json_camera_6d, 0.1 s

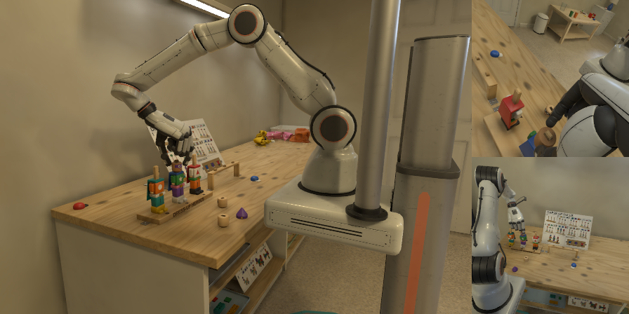R -207 14 1075, -1 92 40, 100 0 5, 21, tips 21 37 176, 21 95 178, 10 64 89, -15 61 79, -31 59 72. Base. Camera 415, 0 -98 -21
{"arm": {"position": [-0.207, 0.014, 1.075], "rotation": [-0.043, -0.403, 0.914, 0.999, -0.004, 0.045], "gripper": 0.021, "thumb": [0.021, 0.037, 0.176], "index": [0.021, 0.095, 0.178], "middle": [0.010, 0.064, 0.089], "ring": [-0.015, 0.061, 0.079], "little": [-0.031, 0.059, 0.072]}, "base": [0.000, 0.000, 0.000]}

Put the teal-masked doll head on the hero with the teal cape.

{"arm": {"position": [-0.196, 0.002, 1.059], "rotation": [-0.093, -0.385, 0.918, 0.996, -0.027, 0.090], "gripper": 0.027, "thumb": [0.022, 0.032, 0.176], "index": [0.021, 0.099, 0.178], "middle": [0.010, 0.062, 0.096], "ring": [-0.015, 0.059, 0.085], "little": [-0.031, 0.057, 0.077]}, "base": [0.000, 0.000, 0.000]}
